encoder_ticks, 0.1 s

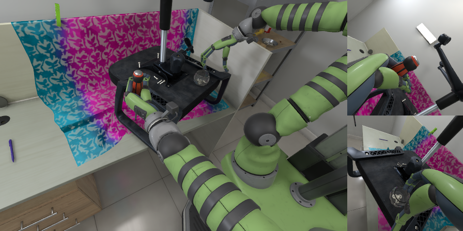R joints 39 -47 -48 124 -9 48 -51, -20 -599 359, -1 5 -100, 76 -64 -4, 92, tips 15 -12 143, 23 94 144, 6 95 144. L joints -29 66 42 85 -47 -22 81, 373 -515 461, -56 -83 -1, -83 56 -6, 0, tips 16 -41 147, 23 -50 142, 6 -43 143. Torso joints 470. Camera 537 -124 785, -39 -52 -76, -87 49 11
2491,1508,1501,3462,1943,2589,1473,92,15,-12,143,23,94,144,6,95,144,1720,2801,2526,3017,1513,1802,2971,0,16,-41,147,23,-50,142,6,-43,143,470

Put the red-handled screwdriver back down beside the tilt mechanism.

2553,1549,1540,3435,1983,2648,1571,84,15,-7,144,23,89,144,6,89,144,1701,2807,2501,3040,1480,1708,2885,0,13,-68,139,21,-41,139,5,-34,137,470
